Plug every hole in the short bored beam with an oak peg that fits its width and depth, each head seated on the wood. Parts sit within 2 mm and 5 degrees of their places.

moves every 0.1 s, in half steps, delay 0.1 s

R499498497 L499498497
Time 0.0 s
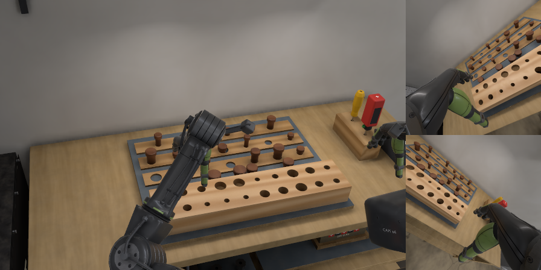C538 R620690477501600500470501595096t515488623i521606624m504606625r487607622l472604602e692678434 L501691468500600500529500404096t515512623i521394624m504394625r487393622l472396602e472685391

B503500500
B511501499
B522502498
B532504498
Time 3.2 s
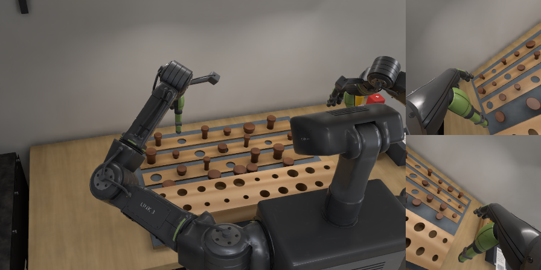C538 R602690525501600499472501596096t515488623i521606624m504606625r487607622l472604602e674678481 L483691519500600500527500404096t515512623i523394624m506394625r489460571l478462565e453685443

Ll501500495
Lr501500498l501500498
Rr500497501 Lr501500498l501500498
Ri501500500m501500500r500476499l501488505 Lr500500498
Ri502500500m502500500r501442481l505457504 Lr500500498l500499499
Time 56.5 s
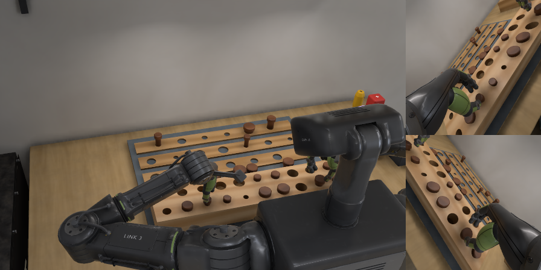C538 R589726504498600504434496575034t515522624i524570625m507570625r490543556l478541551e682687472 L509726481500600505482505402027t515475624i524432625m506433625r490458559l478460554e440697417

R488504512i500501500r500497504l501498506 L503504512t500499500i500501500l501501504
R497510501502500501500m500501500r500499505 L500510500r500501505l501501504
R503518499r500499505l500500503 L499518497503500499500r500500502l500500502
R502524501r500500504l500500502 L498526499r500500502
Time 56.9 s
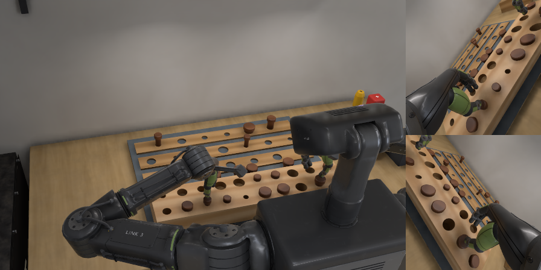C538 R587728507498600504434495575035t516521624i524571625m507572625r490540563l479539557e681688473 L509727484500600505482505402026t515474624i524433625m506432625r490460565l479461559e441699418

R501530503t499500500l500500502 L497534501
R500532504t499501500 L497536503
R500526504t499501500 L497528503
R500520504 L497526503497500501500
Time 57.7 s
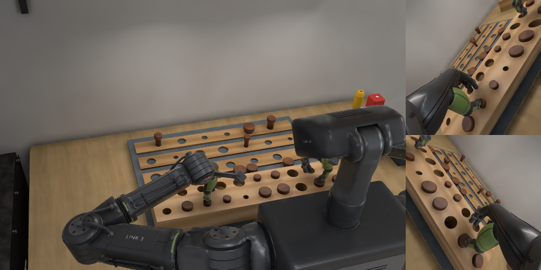C538 R587731507498600504434495575035t515522624i524571625m507572625r490540565l479540559e680689473 L509730484501600506482506402024t515471624i524433625m506432625r490459566l478461559e441700417

hold
Lt499506502
R501522503t499497501i500502500m500502500 L497514503t499513501i500493500m500494500
R500504504 L495496506t499517501i500491500m500492500
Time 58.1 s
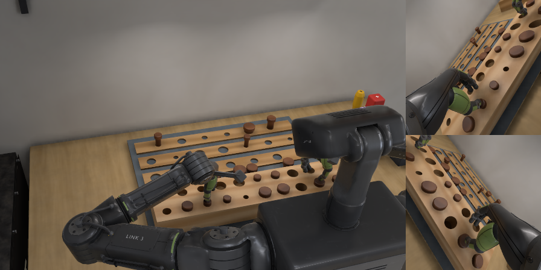C538 R587731507498600503434496575036t515522624i524573625m507573625r490540565l479540559e680689474 L509730484501600506482506402030t516474624i524429625m506429625r490459566l478461559e441700417

R496486509t499496502e497490503 L491478516500498500500t499519501
R474474532502504501500e478488529 L475470546502494501500t500511500
R452472557501508503500t500499500 L458476573502490501500t501498499e509486528
R436486572500512500500t501501499r500500501 L451492588500486500500t501494499
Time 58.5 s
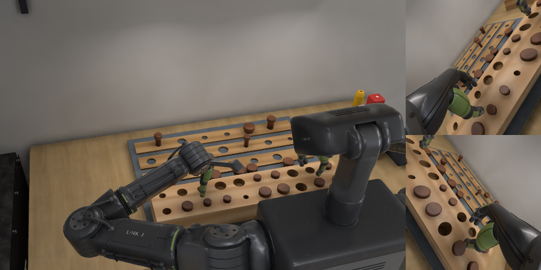C538 R582728514498600503436496577041t514518626i524573625m507574625r490540565l479540559e674688480 L504726494500600505486505401049t515488625i524424625m506424625r490459566l478461559e442698421

R434496578500514500500t501502499 L449498593501484498500t500494499
R434508578500514500500 L449508593500482500500t500497500
R436510578502516501500 L450508591502480501500
R435510576502516501500 L450510591502480501500
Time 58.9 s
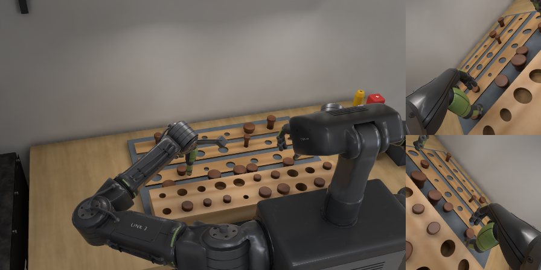C538 R566729534499600503446497584039t515520625i524573625m507574625r490540566l479540559e657689492 L491727517500600504501504400043t515483624i524424625m506424625r490459566l478461559e446699429

R435512576500516500500 L450510591500480500500
R434512578500516500500l500499500 L450510591500480500500
R436510578502514501500 L451510592502482501500e537492554
R437510577502512501500 L451510594501482503500
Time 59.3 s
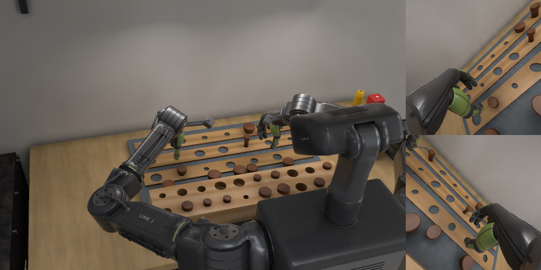C538 R551732550499600502455498589039t515520625i524573625m507574625r490540566l478539559e638690499 L480730537500600503515503401043t515483625i524424625m506424625r490459566l478461559e453698440

R440512574503510499500 L449506593501482503500
R455516556503508499500 L452508590502484501500
R470518537 L454508587502488501500
R487512518 L465512568502492501500
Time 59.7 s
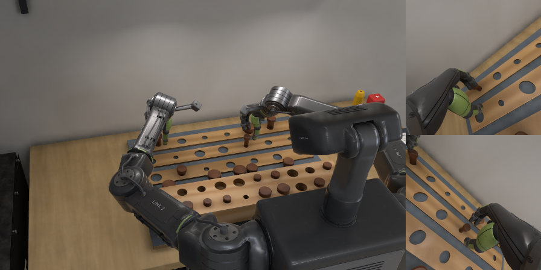C538 R542735561500600502459498591039t515520625i524573625m507574625r490540566l478539559e622691502 L470733555500600502524502403043t515483625i524424625m506424625r490459566l478461559e465695454

L478514547
L489508524503498503500
hold
hold
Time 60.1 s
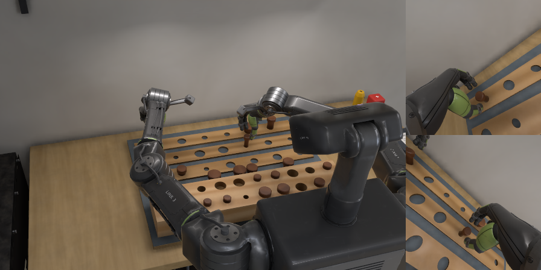C538 R542736562500600503459497591039t515520625i524573625m507574625r490540566l478539559e621691502 L467735561499600503526503404043t515483625i524424625m506424625r490459566l478461559e473693460

hold
R501516498t500505500i500495500m500496500 L502518496t500495500i500505500m500504500
R501530498t500512500i500488500m500489500 L502534496t500488500i500512500m500511500
R501526498t500512500i500488500m500489501 L503528497t500488500i500512500m500511501
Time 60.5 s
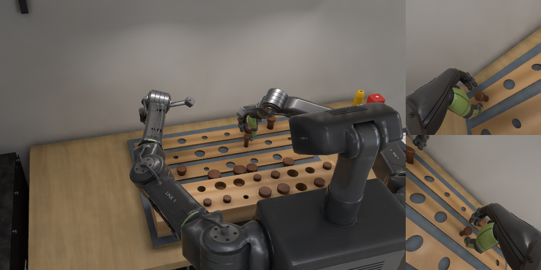C538 R542740562500600503459497591024t515527625i524565626m507566625r490540566l478539559e621693501 L467740561499600503526503404028t515475625i524432625m506431625r490459566l478461559e473695459

R501510498t500511500m500489500 L503508499t500489500i499511500m500511500
Rt500504499i499498499m500499499r500500499 L502500496t500497499i499502500m500501500r500500499
R502500496t501510496i499496498m499498497r500500497l501501498 Lt501491497i499504498m500501498r500500497l501500498
R501500498t502516494i498493498m499495497 Lt502484494i499506497m500503497
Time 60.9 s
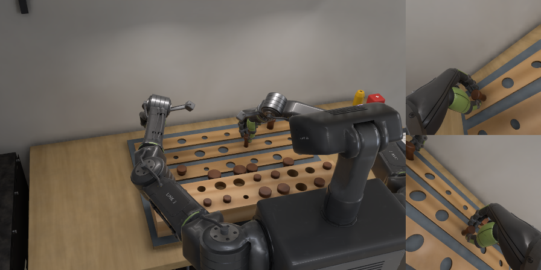C538 R542741561500600503459497591017t515531624i524563625m506564625r490540565l479539559e621694501 L467740561499600503526504404021t515472624i524435626m506435625r490459565l479461559e473696459

R500494500i499492498r500500497l501501497 L502494496i499508497m500505497r500500497l501500497
R501480498i499490497m500493497r500500497 L502478495t501485496i498510498m500507498r500500497
R501464492t501514496r500500497l500500498 L504462486t501486496i498511497l500500498
R500454471500498500500i498490497m500493498r500500497l500500498 L507458459501498498500r500500497l500500498
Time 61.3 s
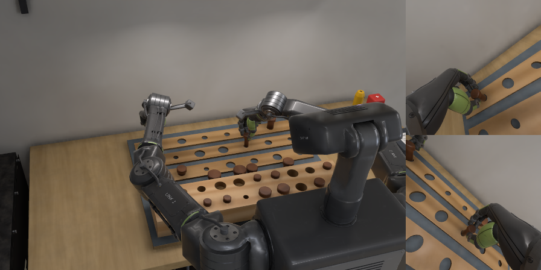C538 R542738561500600503459497591015t515532624i525562625m506563624r490540561l479540556e621692501 L467737561499600503526504404019t515470624i524435625m506436624r490460561l479461556e471695458

R497450453m500494498r500500497l500500498 L509462432l500499498e433502450
R496452432500494500500 L510468410500496500500t501487496i499509497m500505498r500500497l500499498
R492458415500492500500t502515495r500501497l500501498 L513470398498494499500t502485496i499510497l500499498
R493466404500490500500 L515472390498494499500r500499498l500499498
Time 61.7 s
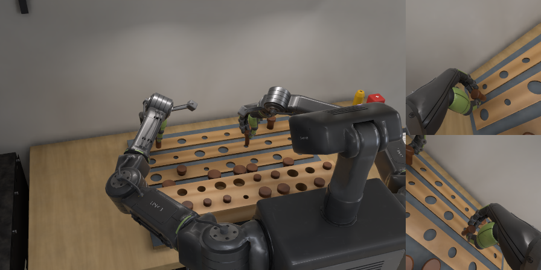C538 R540727545500600504455497589015t515532624i524562625m506562625r490541558l479541553e626688502 L469729540499600504530504405019t515470624i524435625m506436624r491460558l479459553e456696445

R493472400498488499500e516498499 L516472388498494499500l500499498
R494474398498486499500r499501499l500501499 L516472388498492499500r499499499
R492476397498486499500 L516472388498492499500e455488429
R492474397497486501500 L514470388498492499500r499499499
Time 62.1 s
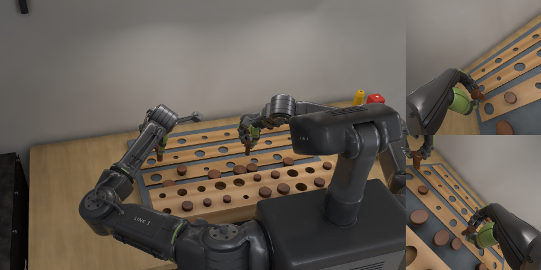C538 R538722524499600503446497584015t515532624i524562625m506562625r490542557l478542552e629686501 L472723517498600505535505406019t515470624i524435625m506436624r490459557l478459551e445696429

R492474397497486501500r500502499l500500499 L516470388498492499500
R494474398500486500500 L516472388498494499500
R492476397498488499500 L516474388498494499500
R492482397498488499500 L513484405496494498500
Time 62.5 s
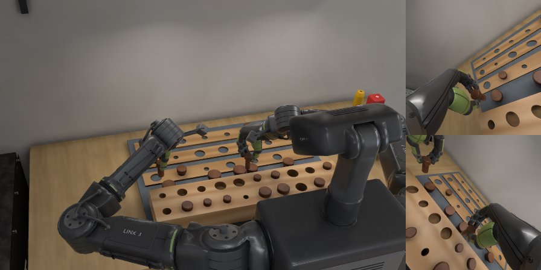C538 R537717505499600503439497579015t515532624i524562625m506562625r490543556l478542551e627683502 L475718496498600505539505408019t515470624i524435625m506436624r490458556l478459551e438693414

R493490400498490499500 L511504432
R495504419500492500500 L507512459
R497520448500494500500
R499524473
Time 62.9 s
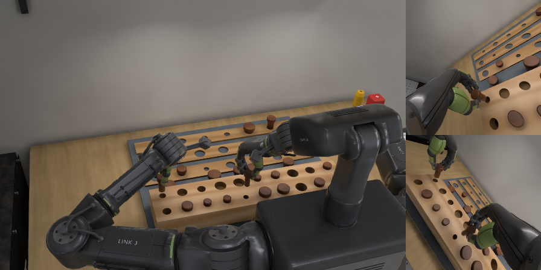C538 R535719487499600503434497575015t515532624i524562625m506562625r490543556l478542551e621683502 L476719486499600503541504409019t515470624i524435625m506436624r490458556l478459551e437692407

R502514490 L504498500500500500500
hold
hold
hold
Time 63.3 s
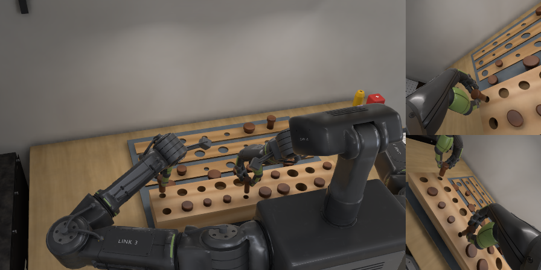C538 R535720486499600502434497575015t515532624i524562625m506562625r490543556l478542551e621684502 L476719486499600503541504409019t515470624i524435625m506436624r490458556l478459551e437692407

R503510497499500502500t503522492i497487495m500491496 L501510498502500501500t503477492i497513496m500509497r500499500
R505522498499500506500t503525490i497485494m500490495 L501524498t504474490i497515495m500510496
R504524500t503526490i497484494m500489496 L503524497502500501500t504473490i497516495m500511496r500499499
R504520500 L503518497t503477492i498515496m500509497
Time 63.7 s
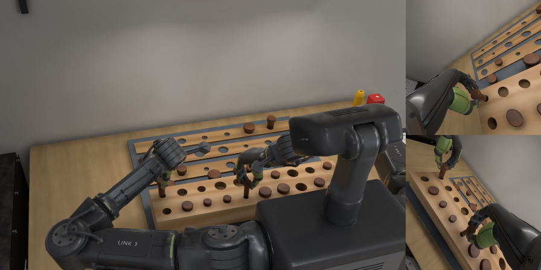C538 R536724486496600502434496575015t514532624i523562625m506562624r490543556l478542551e622687502 L476724486498600504541505409018t515470624i524435625m506437625r490457556l478459551e437693405

R502520501 L501518498t502482494i498513496m500507497
R504520502 L500520500
R504518500 L501518498t502480494
Lt503477492i498514495m500508497
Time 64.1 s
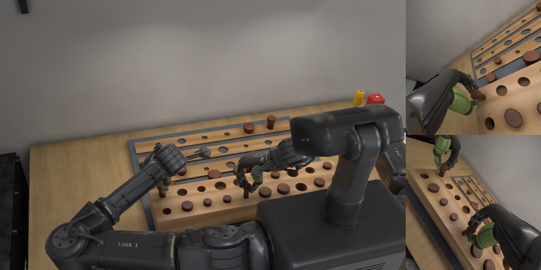C538 R536727486495600503434495575014t514533624i523562625m506562625r490543556l478542551e623689502 L476726486498600506541506409019t515470624i524436625m506437624r490457556l478459551e437694404

L500510500t503474491i498515495m499510497
R502510501 Lt504473490i497516495
R502508501t503520493i498488496m499492497 Lt503479493i498512496m500507497
R503502499t501507498i499496499m500497499 L501502498t501493498i499504499m501502499
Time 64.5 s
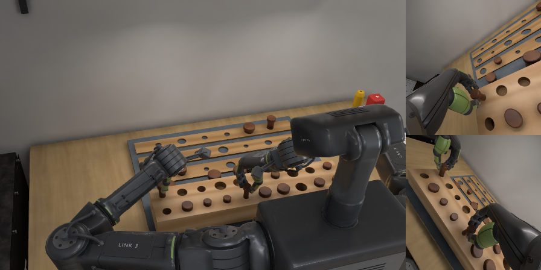C538 R536727486496600503434495575015t514532624i524562625m506562625r490543556l478542551e623689502 L476726486498600505541506409018t515470624i525436625m506437624r490457556l478459551e437694404

R501496498t500499500i500501500m500501500 L501496498t500501500i500499500m501499500
R501488498t500497500i500503500m501503500 L501486498t500504500i500497500m500497500
R501478498t500496500i500505500m500505500 L503476499t500505500i500496500m500495500
R494468508503500499500t501487500i500513500m500513500r500498503l501499504 L498466510502500501500t500511500i499490500m500489500r500502504l500500503e500486511
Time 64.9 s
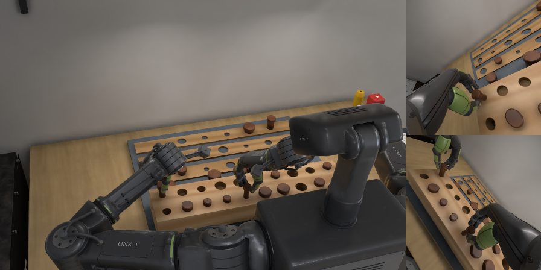C538 R535725486496600502434496575022t514529624i524565625m507565625r490543556l478542551e623687502 L475724486498600504541505409025t515474624i525432625m506434625r490457556l478459551e436693405

R485468518503500497500t501487500i500510500m500510500r500496505l500499503 L492466523t500509500i499492500r500501504l500501503
R479478526503500499500t501492500r500499505l501498506 L490478531t500505501r500502507l501502506
R479492526t500498500r500500503l500499503 L490494531l500501503
R489504515t500501500r500500502l500500503 L494504519r500499503l500500503
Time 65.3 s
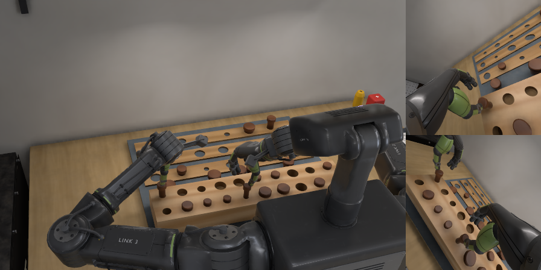C538 R531721491497600504434496575043t515517624i524575625m507575625r490541561l478540556e620684502 L473720492498600505541505409042t515482625i524425625m506425625r490460563l478460556e437692409

R499512502r500500502l500500502e500516500 L500510504502500501500m500500501r500500502l500500502
R505520498r500500502 L503518497r500500502
R504526500r500500502 L503526499t500500499
R504536502501500498500r500500502l501500501 L502540501r500501501l501500501
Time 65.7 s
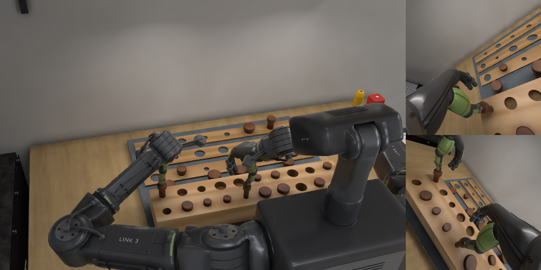C538 R531724492497600504434495575041t516519624i524575625m507575625r490541564l478539558e620687502 L473723493498600506541506409041t516480624i524424625m506424626r490459565l478460558e437693409

R502542505r500500502 L499544502
R502534505 L499534502
R503522503t497498501 L500522500t498502501
Lt498502501
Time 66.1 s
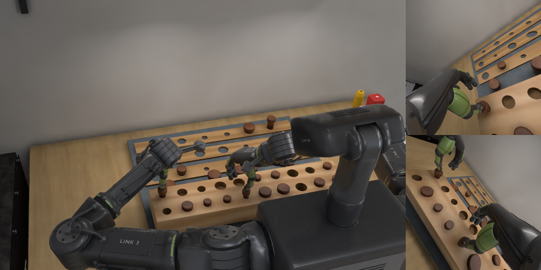C538 R531727492497600504434496575042t517518624i524575625m507575625r490541566l479540559e620689502 L473726493499600506541506409041t516481624i524424625m506425626r490460566l479460559e437695408

hold
hold
R504522502t496499500 L501524498t498503501
R504532502 L501534498
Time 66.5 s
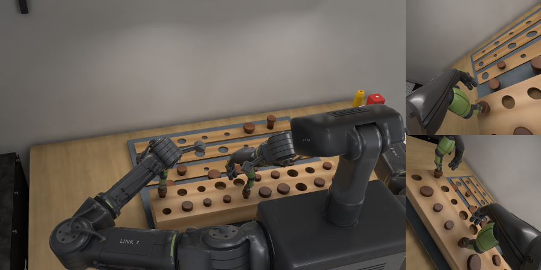C538 R531729492497600503434496575042t516518624i524575625m507575625r490541566l479540559e620689502 L473728493499600506541506409042t516481624i524424625m506425626r490460566l479460559e437695408

R504532502 L500540500
R503528503 L500538500
R503522503 L500530500
R503518503t497500501
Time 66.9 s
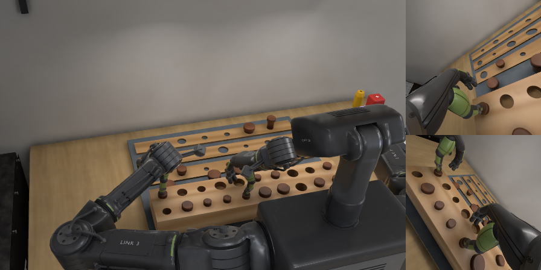C538 R531731492497600504434495575042t515518624i524575625m507575625r490541566l479540559e620691502 L473730493499600506541506409043t515482624i524424625m506425626r490460566l479460559e437696408

R503522503 L498524499
R502528505t497499501 L498520499t499501501
hold
hold
hold
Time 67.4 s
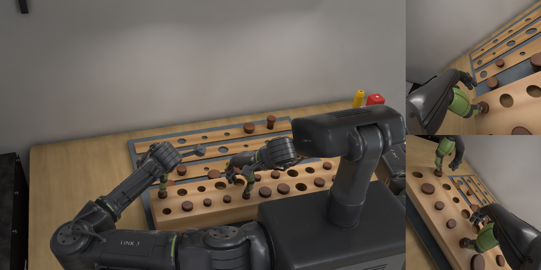C538 R530731492497600503434496575042t514518625i524575625m507575625r490541566l479540559e620691502 L473730493499600506541506409042t515482625i524424625m506425626r490460566l479460559e437696408

R506504507t498489500i500509500m500509500 L500502504499504502500t499511500i500492500m500492500
R507480514503496499500t498488500 L502488510499510502500t499513500
R508460545504484502500t498487499 L509482519501520503500t499514499
R511450573501470503500t501497499i500502500 L515484525501530503500t501503500
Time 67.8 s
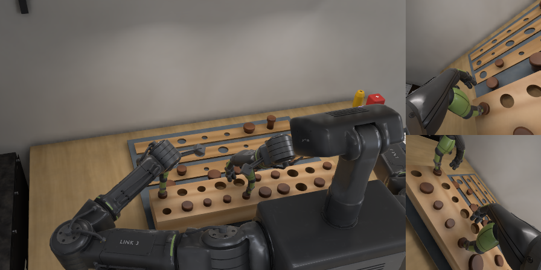C538 R531728494498600503432497573059t513509625i524583625m507583625r490541566l479540559e623688502 L473729495499600505536505407059t514492625i524418625m506418626r490460566l479460559e438695409

R515462584500464500500t502502500 L520490524502536501500t501498500
R514480581500464500500 L516496523502536501500t501496500
R509516572500464500500 L512500521500536500500
R507550562500464500500t501501500 L511504520500536500500
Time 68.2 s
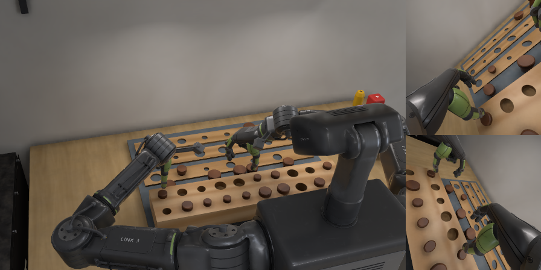C538 R533723512498600502416497554060t514509624i524584625m507584625r490541566l479540559e632687501 L476728500499600505511505401059t515491625i524417625m506417626r490460566l479460559e438696410

R507564538500474500500 L511508520500536500500
R506558516500486500500 L510512516500536500500
R504532502 L510516511500534500500e502498510
R502510496 L508518510500534500500e502500510
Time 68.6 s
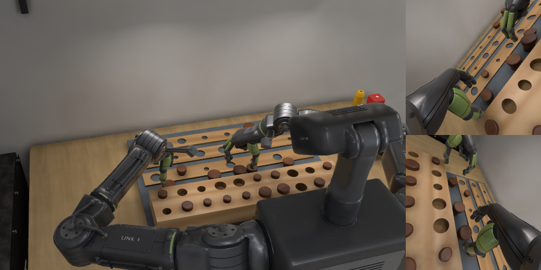C538 R533735519499600501408498539060t515510624i524584625m507584625r490541566l479540559e633693500 L478730505500600505484505401059t515491624i524417625m506417626r490460566l479460559e438696412

L507522508499536502500
L506530507499536502500
R503498499 L505536504500528500500
L504536502500518500500
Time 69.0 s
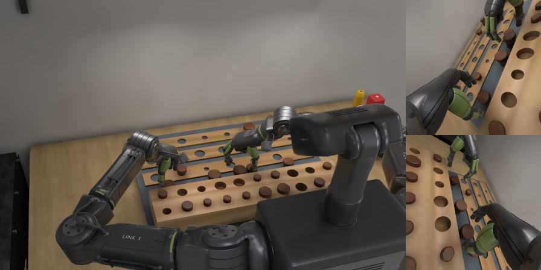C538 R533736519498600501408498539060t515510624i524584625m507584625r490541566l479540559e633693500 L479737507501600504457504410059t515491624i524417625m506417626r490460566l479460559e439698414

L503522499
L503506497500502500500
hold
hold
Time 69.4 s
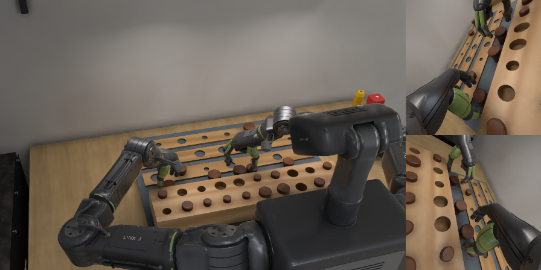C538 R533736519498600501408498539060t515510624i524584625m507584625r490541566l479540559e633693500 L479740507501600504454504411059t515491624i524417625m506417626r490460566l479460559e440700414

hold
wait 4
R501516498t500512500i500488500m500488500 L504516500t500489500i500512500m500512500
R501532498 L504530500t500488500
R503528499t500511500i500488500m500488500 L503526499t500489500i500512500m500513500
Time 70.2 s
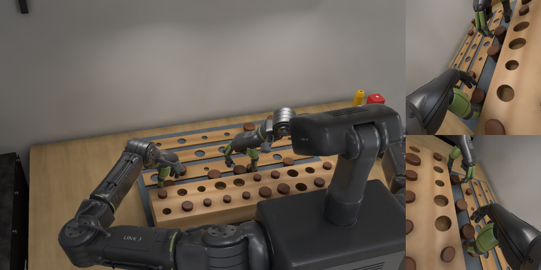C538 R533740519499600501408498539039t515519625i524573625m507574625r490541566l479540559e633695500 L479745507501600503454504411039t515481625i524427626m506427626r490460566l479460559e440701414

R503510499t500503500m500496500 Lt500492500
Ri500499500m499500500 L503500499t500498499i499502499m500502499
Rt501508498i499497499m500498499r500500499l500500499 Lt501491498i499504499m500503498r500499498l500500499
Rt501515496i499494498m500494498r500500497l500500497 Lt501485496i499507498m500507497r500500497l500500497
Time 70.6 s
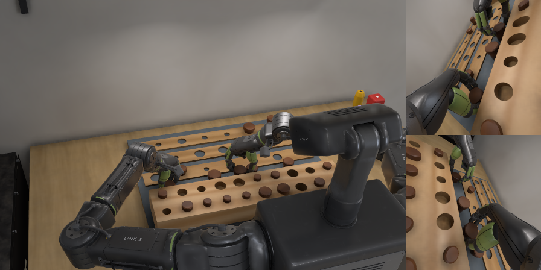C538 R533741519498600501408498539037t515521624i524572625m506572625r490541565l479540558e633696500 L479745507501600504454504411036t515480624i524429625m506429625r490460565l479460558e440701414

R503494499t501516496i499492498m500493498 L501496498t501483496i499508498r500500497
R503480499t501516497i499490498m500491498r500500497 L503480499t501483496i499510498m500509497r500500497l501499498
R503460499r500500497l501501498 L505460498t501483497r500500497l501499498
R507430494502504501500l501501498 L515434496500494500500r500500497l501499498
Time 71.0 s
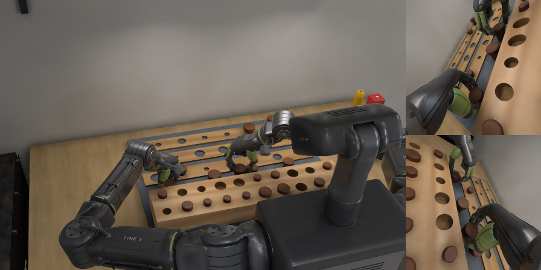C538 R533736519498600501408498540035t515521624i524571625m506571625r490541561l479540555e633694500 L480740507501600504455504411035t515480624i524429625m506430625r490460561l479459555e440700414

R516408490500510500500r500500497l500501498 L530418492500486500500r500500497l500500498
R535404481500518500500 L555422485500478500500
R554416472500522500500t501517496r500501497l500500498 L579438481500470500500r500499497l500500498
R576446462500524500500 L596460478499466502500
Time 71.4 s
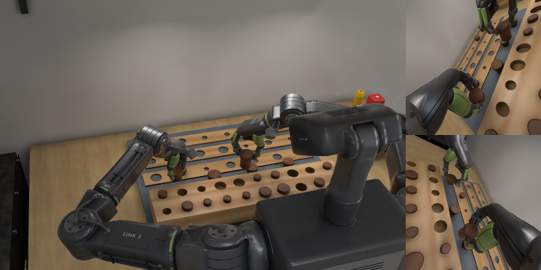C538 R540718516498600502413498550035t515521624i524571625m506571625r490541559l479541553e638684500 L490727504501600504468504405035t515480624i524430625m506430625r490460558l479459553e440696418

R592476456500526500500r500501498l500501498 L603478477500466500500
R598500453500528500500 L606488476500468500500r500499499l500499499e530500569
R598512450500528500500 L598490477500472500500
R598516450498524499500r499501499l500500499 L576498482500480500500
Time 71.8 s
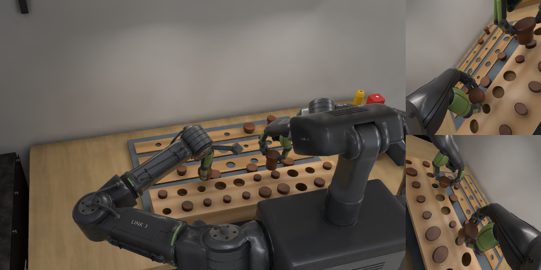C538 R560717506498600503425497566035t515521624i524571625m506571625r490542557l478542551e656682494 L511723500500600504491504400035t515480624i524430625m506430625r490458557l478458551e447696432

R594516453498520499500 L550506486500488500500r499499499
R575514461498516499500 L524506491498494499500
R551510470498510499500 L507502494
R525504485
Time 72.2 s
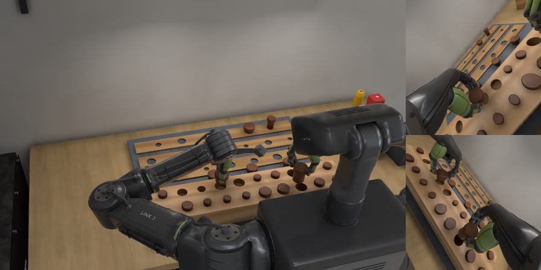C538 R577720498498600502434497575035t515521624i524571625m506571625r490542556l478542551e670684484 L519724498500600503497503400035t515480624i524430625m506430625r490458556l478458551e451697438

hold
hold
R499498497501500498500
hold
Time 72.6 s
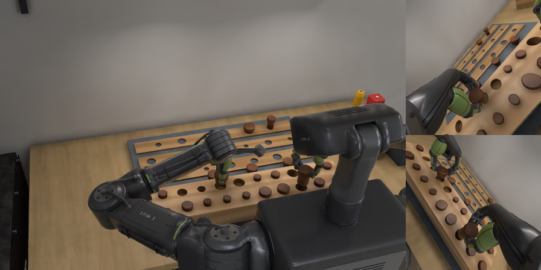C538 R578720498499600502434498575035t515521624i524571625m506571625r490542556l478542551e671684483 L518725498500600503497503400035t515480624i524430625m506430625r490458556l478458551e451697438

hold
hold
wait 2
R497498497 L498500499
hold
